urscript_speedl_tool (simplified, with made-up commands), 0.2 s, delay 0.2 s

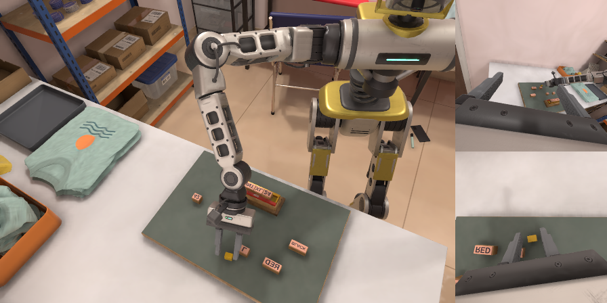R -66 764 281, -17 79 -59, -96 0 28, 37. L 458 392 365, -80 24 -55, -58 -13 80, 110. Base. Camera 831, -7 78 62, 100 8 0

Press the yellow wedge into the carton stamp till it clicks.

right: speedl(in_tool([-0.021, 0.000, 0.028, -0.04, 0.04, 0.03]), a=5)
right: rq_move(170)
left: speedl(in_tool([0.000, 0.000, 0.000, 0.00, 0.00, 0.00]), a=5)
left: rq_move(0)
set_base([0.000, 0.000, 0.00])
